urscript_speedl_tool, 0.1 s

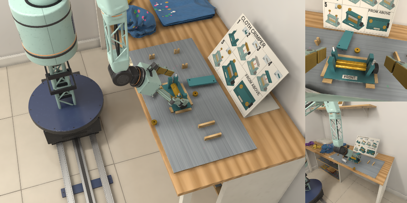R 146 1297 1132, 78 57 26, 32 0 -95, 176. Base. Camera 1385, 1 78 63, 100 -2 0

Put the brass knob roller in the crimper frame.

speedl(in_tool([-0.070, -0.001, 0.050, 0.00, 0.00, 0.00]), a=5)
rq_move(0)
set_base([0.000, 0.000, 0.00])
